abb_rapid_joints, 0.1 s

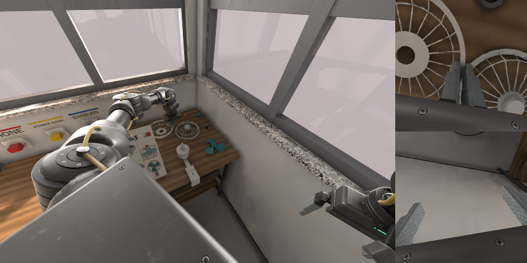R joints 127 23 -107 139 -63 21 -154, 356 -152 336, 0 0 -100, 0 100 0, 110. L joints 64 56 -75 54 -67 -23 -33, 550 656 71, 13 29 -95, 90 -43 0, 6. Torso joints 809. Base. Head 40 45. Camera 113 52 708, 55 45 -70, 64 -77 0
T_ROB_R: MoveAbsJ [127.0,22.9,-106.7,139.2,-63.0,20.9,-153.6], vmax, fine, tool0;
T_ROB_R: g_MoveTo 110.0;
T_ROB_L: MoveAbsJ [64.5,56.3,-74.5,53.6,-66.8,-23.4,-33.5], vmax, fine, tool0;
T_ROB_L: g_MoveTo 6.0;
Set_torso [809.3];
Set_base [0.0,0.0,0.0];
Set_head [39.6,44.7];

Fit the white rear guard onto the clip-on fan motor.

T_ROB_R: MoveAbsJ [127.0,22.9,-106.8,139.2,-63.0,20.9,-153.6], vmax, fine, tool0;
T_ROB_L: MoveAbsJ [65.4,54.7,-75.3,50.7,-65.2,-22.6,-37.5], vmax, fine, tool0;
T_ROB_L: g_MoveTo 0.0;
